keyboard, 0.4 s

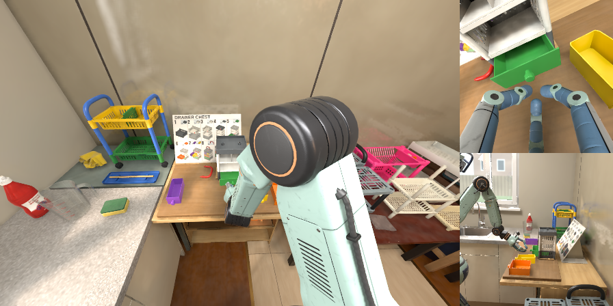R 21 585 469, -1 57 82, 62 65 -44, 15, tips 0 -16 147, 13 8 146, -13 8 146. Base. Camera 653, 0 61 79, 100 0 0

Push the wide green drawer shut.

> d2 f14 w10 x1
